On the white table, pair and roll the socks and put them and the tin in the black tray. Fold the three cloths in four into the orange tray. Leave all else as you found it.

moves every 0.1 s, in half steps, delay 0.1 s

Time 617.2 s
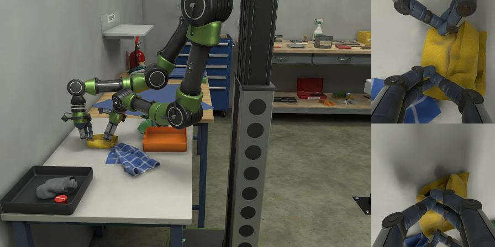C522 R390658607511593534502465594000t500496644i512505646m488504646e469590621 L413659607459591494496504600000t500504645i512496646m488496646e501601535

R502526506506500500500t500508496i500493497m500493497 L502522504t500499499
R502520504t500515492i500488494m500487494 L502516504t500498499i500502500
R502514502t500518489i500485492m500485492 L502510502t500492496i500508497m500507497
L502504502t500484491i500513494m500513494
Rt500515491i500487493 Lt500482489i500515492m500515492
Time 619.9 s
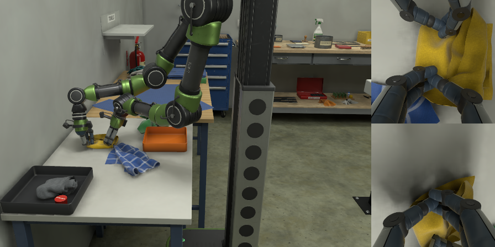C522 R391666609511591539502460592000t500499642i512502645m488502645e468589620 L413664608458590494497505600000t500500643i512498645m488498645e500601536

R502490500492498500500t500465508i500531507m500530507 L502500504t500535508i500470507m500470507
R502490504484498500500t500441505i500561502m500557503 L502498506502500500500t500558505i500443503m500440503
R504494508478500500500t500438501i500556501m500554502 L502500506t500559502i500445501
R506506512476500498500t500438494m500539497 L502504504t500555492i500462497m500445495
R506516512480500498500t500440487i500519496m500522495 L498504506504502500500t500542487i500478495m500463490
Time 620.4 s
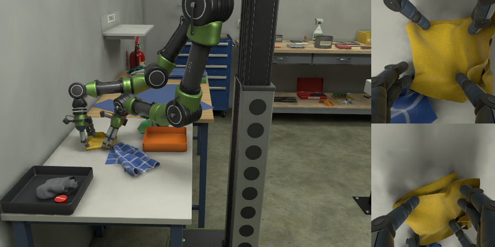C522 R390662610510595528501472596082t500459649i512559650m488557650e469590623 L413664609458590494496504600098t500558649i512443650m488442650e499601536

R504520510484500498500t500445482i500509497 L498504508t500532487i500489497m500487496
R506522510490500498500t500463483 L498500508t500502499m500500499
R506512508494500500500t500484490 L500500506502500500500t500488505m500506502
R506502508494500500500t500498498 L502498506t500485507
R506498510494500500500t500507504 L504498506t500490504
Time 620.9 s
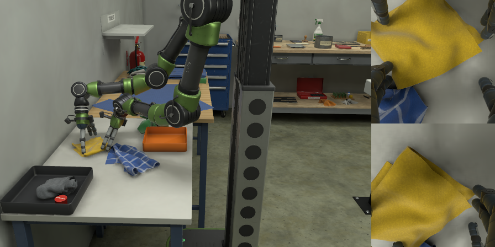C522 R390665612510598518501482598126t500403631i512568647m488568647e470590626 L412665611458591496497503600126t500576643i512432647m488430646e499601537

R504498510494500500500t500517510 L504498508
R502498508494500500500t500522512 L502500508
R502500508t500520510 L500500508502500500500
R502502510496500500500t500517507 L498500508
R502504510496500500500t500514505 L498500508
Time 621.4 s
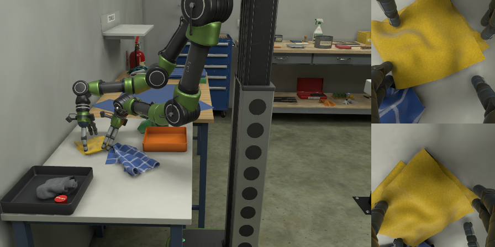C522 R391664613510599513501487599126t500424643i512568647m488568647e470591628 L413665613458591497497502600120t500569646i512432647m488432646e498601538

R504504510t500512504 L500502508
R504502510498500500500t500510503 L500502508
R504502510 L500500506
R504502510 L500498506
R502502510500500500500t500503501 L502500506
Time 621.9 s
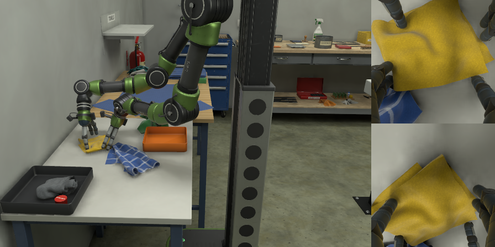C522 R391664615510599509501490600116t500435647i512568647m488568647e470591629 L412665615458591497497502600120t500569646i512432647m488432646e497600539

R502502508t500501501 L502500508
R502502508498500500500 L500500508
R504500508t500499500 L500500508
R504500510 L500502508
R502500510t500499499 L500500508
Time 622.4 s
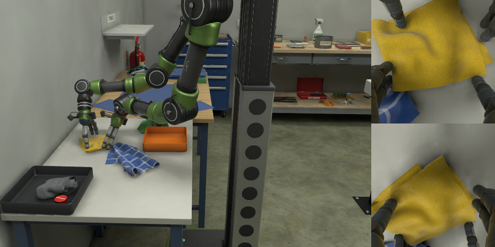C522 R391664617510599508501492600118t500433647i512568647m488568647e471591630 L412666616458591497497502600120t500569646i512432647m488432646e496600540

R502500508500500500500 L500500508502500500500
R502500508t500499499 L502500506
R502500508 L502502506
R502500508500500500500 L502502506
R502500508498500500500 L500502508m500502501
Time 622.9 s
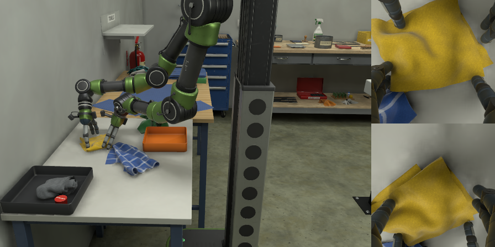C522 R391665619510599507501493600120t500431645i512568647m488568647e470591631 L412666618458591497497501600121t500569646i512432647m488430646e496599541

R502500506 L500500508m500503501
R502500508t500500501 L502500508m500505502
R502500508 L502500508m500506502
R502500508 L502500508m500506502
R502502508498500500500 L500502506m500507502
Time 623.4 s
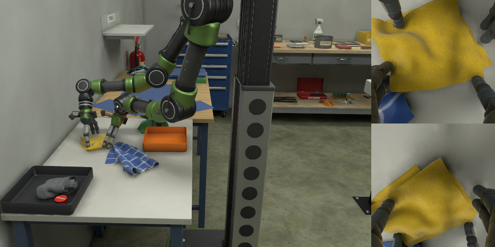C522 R391665621510599506501494600121t500430646i512568647m488568647e470591632 L412666620458591497497502600122t500569646i512432647m488429646e495599543

R502500508t500501500 L500502506m500507502
R502500508 L500500506m500508502
R502500508 L500500508
R502500506t500501500 L500500508m500508502
R502500508 L502502508
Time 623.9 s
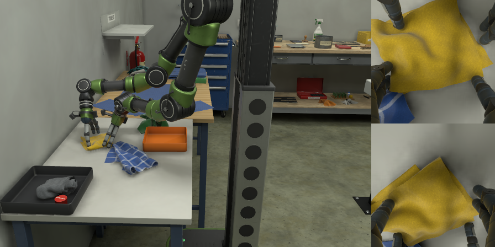C522 R391665623510599505501495600121t500430645i512568647m488568647e470591633 L411666622458591497497502600121t500569646i512432647m488431646e494598544

R502500508 L502502506m500508502
R502502508 L502502506
R502502506500500500500 L502502506
Rt500502500
R502500502 Lm500508503
